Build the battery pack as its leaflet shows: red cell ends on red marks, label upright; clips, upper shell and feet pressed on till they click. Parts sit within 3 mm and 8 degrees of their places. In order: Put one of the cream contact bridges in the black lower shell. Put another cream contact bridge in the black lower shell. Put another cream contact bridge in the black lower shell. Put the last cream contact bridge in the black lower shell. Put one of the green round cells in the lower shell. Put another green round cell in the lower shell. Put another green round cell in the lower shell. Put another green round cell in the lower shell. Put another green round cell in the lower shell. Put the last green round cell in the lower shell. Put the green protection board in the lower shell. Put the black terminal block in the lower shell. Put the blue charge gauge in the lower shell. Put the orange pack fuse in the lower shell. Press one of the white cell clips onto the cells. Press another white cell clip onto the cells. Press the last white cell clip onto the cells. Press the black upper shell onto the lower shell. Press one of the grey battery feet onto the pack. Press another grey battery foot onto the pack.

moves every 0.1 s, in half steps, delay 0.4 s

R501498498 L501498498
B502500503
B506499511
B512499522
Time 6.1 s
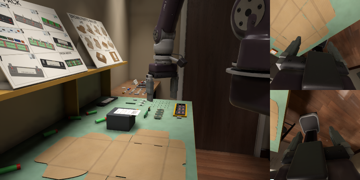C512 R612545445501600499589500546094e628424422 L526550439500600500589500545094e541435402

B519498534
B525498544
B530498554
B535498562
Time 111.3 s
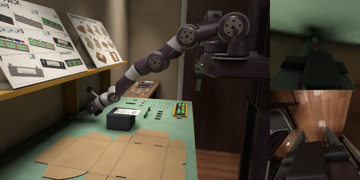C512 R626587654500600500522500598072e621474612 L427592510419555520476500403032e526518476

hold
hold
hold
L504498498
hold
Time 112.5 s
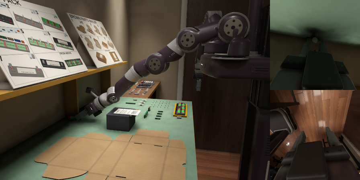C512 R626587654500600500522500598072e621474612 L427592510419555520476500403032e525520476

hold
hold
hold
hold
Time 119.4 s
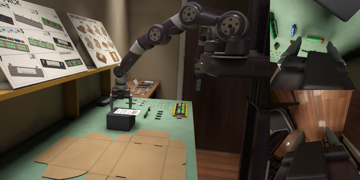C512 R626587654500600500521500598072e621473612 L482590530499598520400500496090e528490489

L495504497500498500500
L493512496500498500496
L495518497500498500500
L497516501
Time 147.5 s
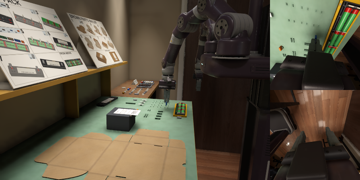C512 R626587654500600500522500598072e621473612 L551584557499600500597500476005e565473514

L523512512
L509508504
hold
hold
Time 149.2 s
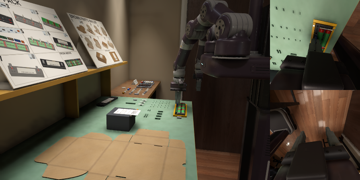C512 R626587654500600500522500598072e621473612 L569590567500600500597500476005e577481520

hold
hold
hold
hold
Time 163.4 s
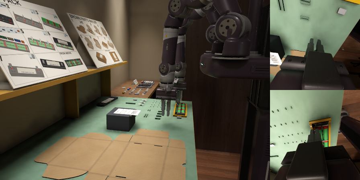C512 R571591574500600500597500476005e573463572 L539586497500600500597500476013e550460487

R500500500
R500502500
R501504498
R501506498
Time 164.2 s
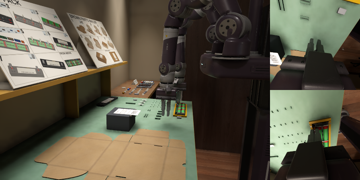C512 R571591574500600500597500476005e573464572 L539586497500600500597500476013e550460487

R503498499500500500510
R503498499500500500508
hold
R501498498
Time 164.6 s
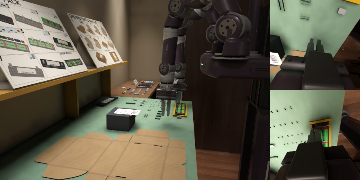C512 R571592574500600500597500476005e573465572 L539586497500600500597500476013e550460487

hold
hold
R497494498500496500500
R485482497500488500500
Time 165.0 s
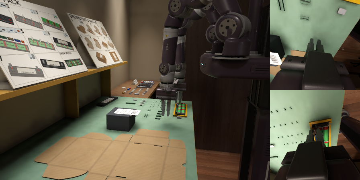C512 R571592574500600500597500476013e573464573 L539586497500600500597500476013e550460487

R465474499502472501526e479478491 Le501500498
R432478502502448501500
R409488501500430500500
R396496502501422498500
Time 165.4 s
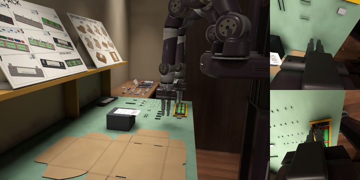C512 R570591574500600500598500478013e572464572 L539586497500600500597500476013e550460487

R395496501501420498500
R396496499500418500500
R396496499499418502500
R396496502499420502500
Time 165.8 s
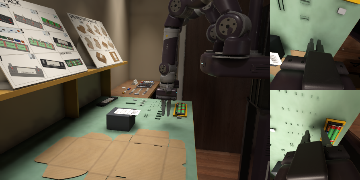C512 R555588575500600500598500517039e566461569 L539586497500600500597500475013e550460487

R398498503500422500500
R406500502502426501500
R419504500501438503500
R445510500501456503500
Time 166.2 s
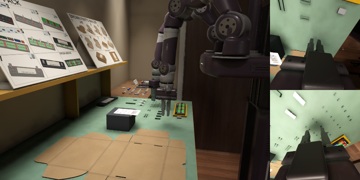C512 R533587575501600500572500569039e557464565 L539586497500600500597500475013e550460487

R468514501499474502500
R488508500
hold
R503498499502500501500
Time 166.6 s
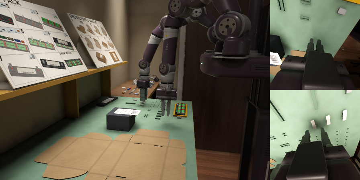C512 R514588576500600500531500595039e549470563 L539586497500600500597500476013e550460487

hold
hold
R502508501
R505518503500500500494
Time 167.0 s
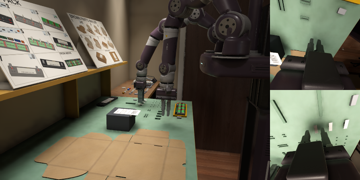C512 R512590576500600500523500597039e547474563 L539586497500600500597500476013e550460487

R505522503
R502518501
hold
hold
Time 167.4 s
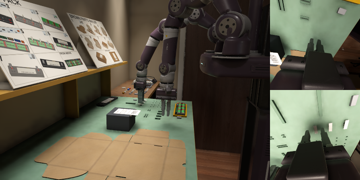C512 R512592576500600500523500597039e547475563 L539586497500600500597500476013e550460487

hold
hold
R503500499500500500467
hold
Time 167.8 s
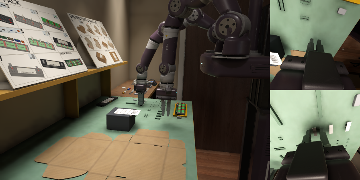C512 R512595577500600500523500597033e547478564 L539586497500600500597500476013e550460487

R501498498
hold
hold
hold
hold
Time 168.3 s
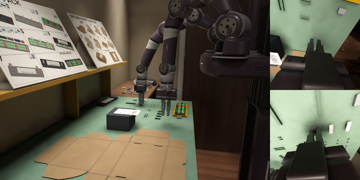C512 R512595577500600500523500597011e547478564 L539586497500600500597500476013e550460487

hold
R504486498
R506468494
R527460480
R557468456
R578480438
R587488432
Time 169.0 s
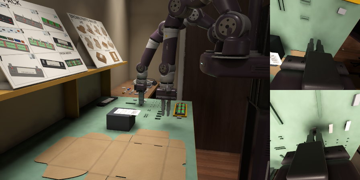C512 R512593577500600500523500597011e547477564 L539586497500600500597500476013e550460487

R589494431
R589496431
R589496431
R589496431
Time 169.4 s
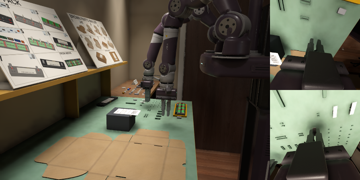C512 R524587567499600501523500597011e551467560 L539586497500600500597500476013e550460487

R589496431
R589496431
R587498435
R581500438
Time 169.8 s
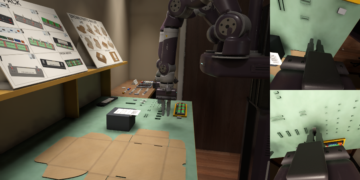C512 R542586554500600500523500597011e556461552 L539586497500600500597500476013e550460487

R564506448
R543514466
R525514483
R512508493
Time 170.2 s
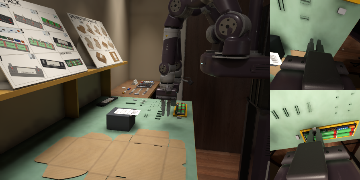C512 R560586540500600501523499597011e560459541 L539586497500600500597500476013e550460487

hold
hold
hold
R500502500
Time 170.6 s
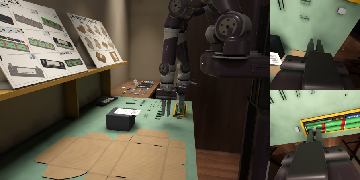C512 R568588534500600501523499597011e562461533 L539586497500600500597500476013e550460487

R501508503
R501514503
R502518501
R503518499
R501516498
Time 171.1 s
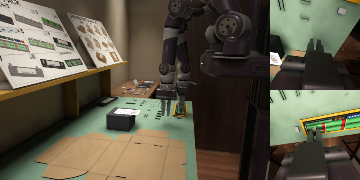C512 R568589534500600500523500597011e562462533 L539586497500600500597500476013e550460487

R499514497
R499510497
R499510497497500501500
hold
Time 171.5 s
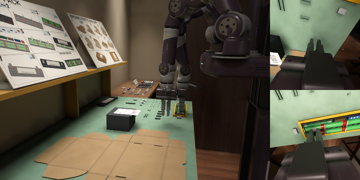C512 R568592535501600501523499597011e561465533 L539586497500600500597500476013e550460487

hold
hold
hold
hold
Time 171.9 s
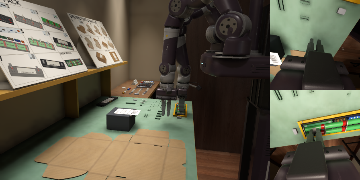C512 R568592535500600501523499597011e561465533 L539586497500600500597500476013e550460487

R499502497
R499496497
R499494497
R499494497499500502510
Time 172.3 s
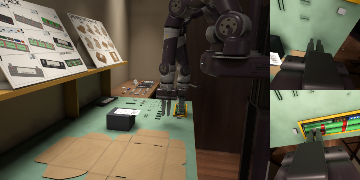C512 R568592535500600500523500597011e561465533 L539586497500600500597500476013e550460487

hold
hold
hold
hold
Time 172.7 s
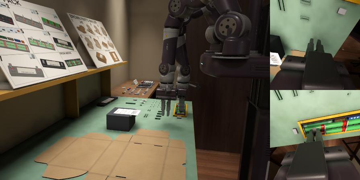C512 R568592535501600500523500597011e561465533 L539586497500600500597500476013e550460487

hold
R502498501
R491484511
R478472524502500501518
R454476549
R436488570
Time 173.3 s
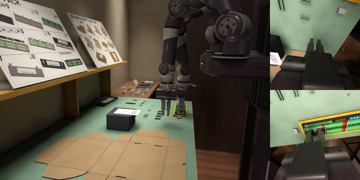C512 R568591535500600500523500597021e561465534 L539586497500600500597500476013e550460487

R424494582
R423496583
R421498582
R422498581
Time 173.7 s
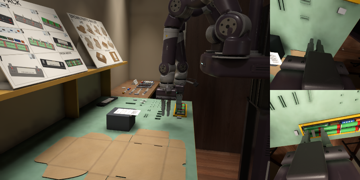C512 R563587540499600500523500597039e561460540 L539586497500600500597500476013e550460487

R421496582500500500500
R421496585
R421498585
R424498582
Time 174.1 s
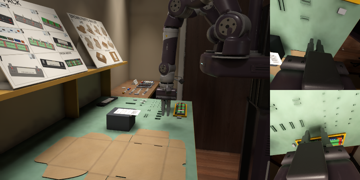C512 R547587557500600500523500597039e557461554 L539586497500600500597500476013e550460487

R427500577
R434504569
R451510550
R471514531
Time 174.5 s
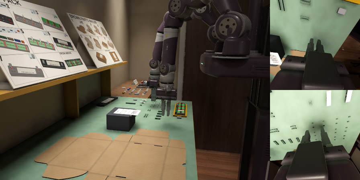C512 R530587574500600499523501597039e554465565 L539586497500600500597500476013e550460487

R487510513
R496504502
hold
hold
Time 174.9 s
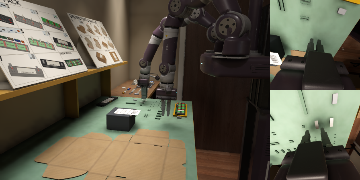C512 R517588588500600499523501597039e551472571 L539586497500600500597500476013e550460487

R503508499
R503520499500500500494
R504524498
R502520497
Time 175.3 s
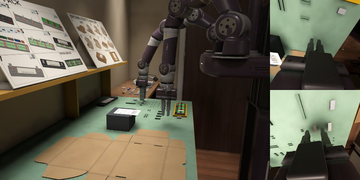C512 R515590590500600500523500597039e550475572 L539586497500600500597500476013e550460487

R501510498502500501500
hold
R501498498
hold
